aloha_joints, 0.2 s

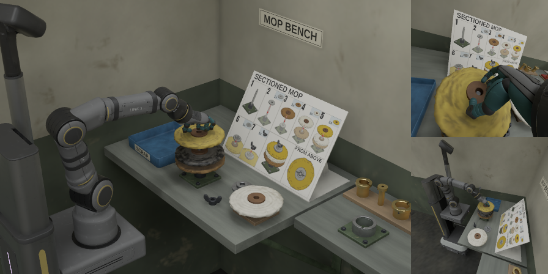R joints -19 -24 -23 120 -8 38 36, 439 -21 170, 22 38 -90, 87 -49 0, 28, tips 14 13 92, 13 69 92, 5 38 53. Torso joints 409. Base. Camera -678 -1549 1180, 53 70 -48, 79 -61 -2
[-0.327, -0.427, -0.403, 2.102, -0.132, 0.669, 0.627, 0.35, 0.014, 0.013, 0.092, 0.013, 0.069, 0.092, 0.005, 0.038, 0.053, 0.409, 0.000, 0.000, 0.000]

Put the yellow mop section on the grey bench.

[-0.362, -0.432, -0.411, 2.031, -0.155, 0.741, 0.654, 0.16, 0.014, 0.029, 0.086, 0.016, 0.050, 0.085, 0.005, 0.038, 0.053, 0.409, 0.000, 0.000, 0.000]
